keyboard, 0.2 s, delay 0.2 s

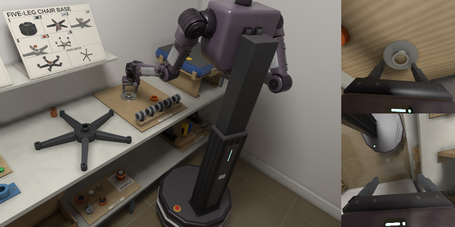R 483 785 1435, 0 100 0, -66 0 76, 110. L -161 912 1484, -7 97 23, -96 0 -30, 74. Base. Camera 961, 8 58 81, 99 -13 0

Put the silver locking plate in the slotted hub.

L> a5 f11 s6
